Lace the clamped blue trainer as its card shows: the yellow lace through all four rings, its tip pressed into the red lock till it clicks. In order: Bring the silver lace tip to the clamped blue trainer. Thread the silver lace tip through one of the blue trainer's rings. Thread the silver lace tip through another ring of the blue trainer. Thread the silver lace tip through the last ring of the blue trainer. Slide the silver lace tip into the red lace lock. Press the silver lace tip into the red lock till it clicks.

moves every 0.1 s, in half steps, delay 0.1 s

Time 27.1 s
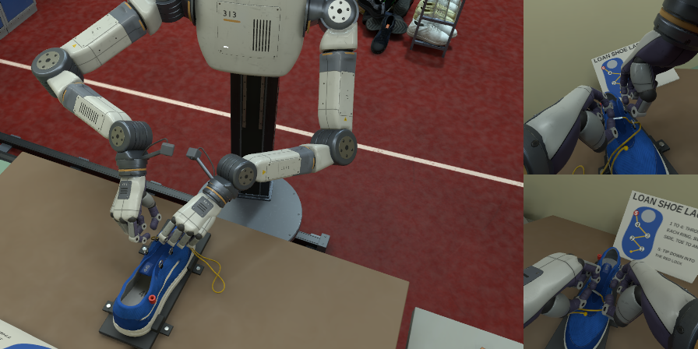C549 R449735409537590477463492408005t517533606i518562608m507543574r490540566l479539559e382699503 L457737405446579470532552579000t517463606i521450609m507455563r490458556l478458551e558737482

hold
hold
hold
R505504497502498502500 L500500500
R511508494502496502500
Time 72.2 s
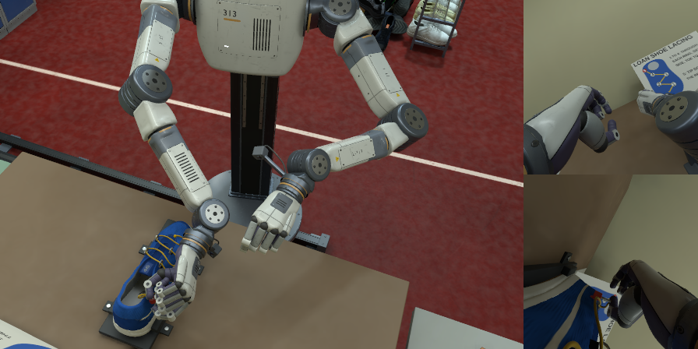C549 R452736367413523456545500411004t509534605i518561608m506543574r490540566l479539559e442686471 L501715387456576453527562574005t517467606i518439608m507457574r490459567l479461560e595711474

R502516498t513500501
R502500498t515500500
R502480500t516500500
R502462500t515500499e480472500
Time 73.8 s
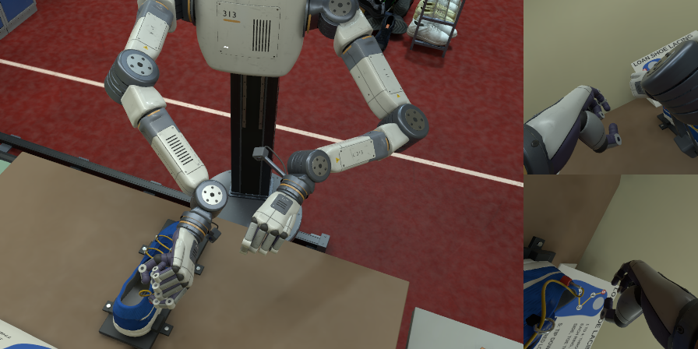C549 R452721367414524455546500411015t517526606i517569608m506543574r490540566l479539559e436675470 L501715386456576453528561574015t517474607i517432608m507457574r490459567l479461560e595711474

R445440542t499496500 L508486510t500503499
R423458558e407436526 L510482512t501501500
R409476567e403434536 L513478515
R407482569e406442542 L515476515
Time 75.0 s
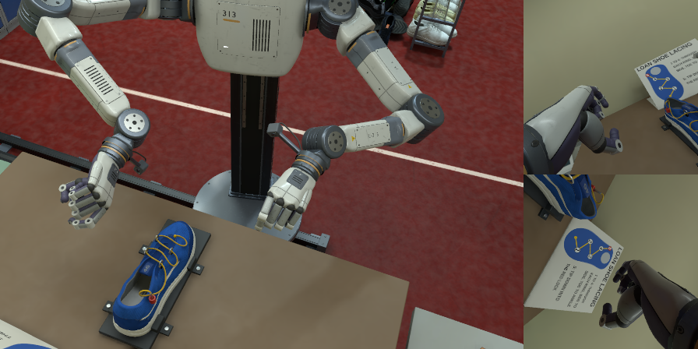C549 R408704401414524455546500411028t516517607i516577608m506543574r490540566l479539559e390650495 L508704393456576453528562574028t516483607i516423607m507457574r490459567l479461560e604705477

R481498514e497476514
hold
hold
hold
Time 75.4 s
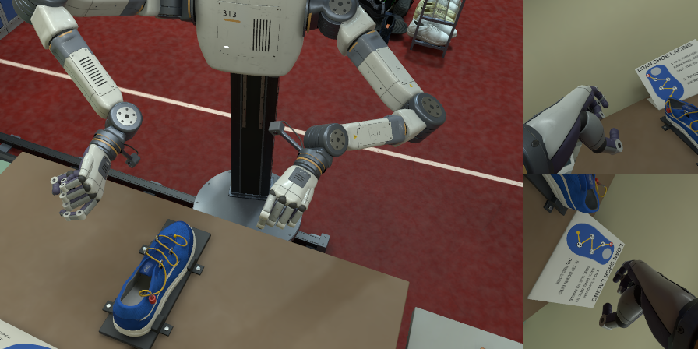C549 R405703404414524455546500411028t516517607i516577608m506543574r490540566l479539559e388646500 L509703394456576453527562574028t516483607i516423607m507457574r490459567l479461560e605705477

hold
hold
hold
hold
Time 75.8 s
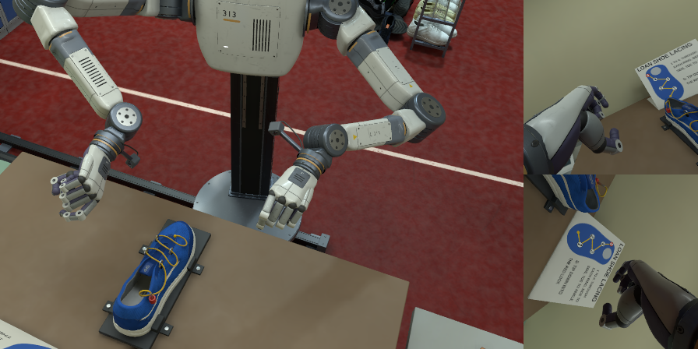C549 R405703404414524455546500411028t516517607i516577608m506543574r490540566l479539559e388646499 L509703394456576453528562574028t516483607i516423607m507457574r490459567l479461560e605705477

hold
hold
hold
hold
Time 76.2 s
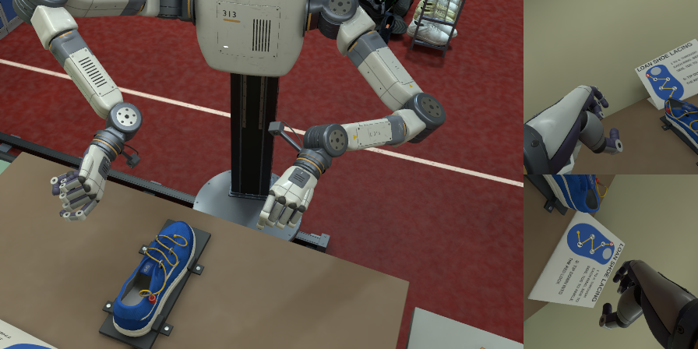C549 R405703404414524455546500411028t516517607i516577608m506543574r490540566l479539559e388646499 L509703394456576453528562574028t516483607i516423607m507457574r490459567l479461560e605705477

done
